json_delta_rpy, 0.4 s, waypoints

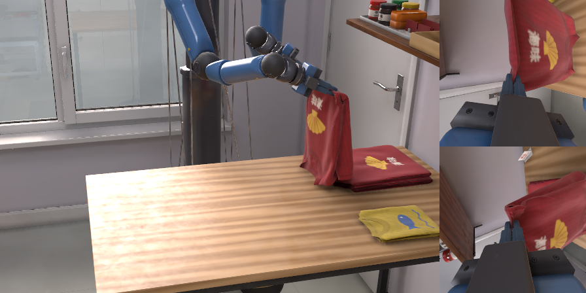R 620 116 358, 18 89 -43, -9 -42 -90, 6. L 438 149 357, 53 65 -54, -29 -46 -84, 6. Base. Camera 2122 -1032 944, -82 41 -39, 44 90 1

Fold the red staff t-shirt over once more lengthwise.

{"right": {"position": {"x": -1.6, "y": -15.9, "z": 12.8}, "rotation": {"roll": 3.0, "pitch": -0.9, "yaw": -2.8}, "grip": 0.05}, "left": {"position": {"x": -4.2, "y": -14.3, "z": 11.8}, "rotation": {"roll": 2.5, "pitch": -1.2, "yaw": -1.0}, "grip": 0.05}, "base": {"forward": 0.0, "left": -0.2, "turn_left": 0.0}}
